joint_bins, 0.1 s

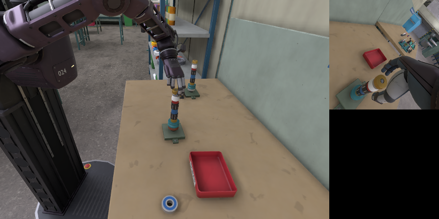R joints 120 -14 -133 78 109 -81 137, 511 48 215, 0 0 -100, 47 -88 0, 51, tips 13 8 105, 20 71 105, 5 71 105, -8 34 55, -18 33 50. Torso joints 638. Camera 521 -537 506, -7 83 -55, 99 11 3

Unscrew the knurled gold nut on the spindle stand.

128 128 128 128 128 128 128 132 128 130 128 128 126 128 128 126 128 128 128 128 128 128 128 128
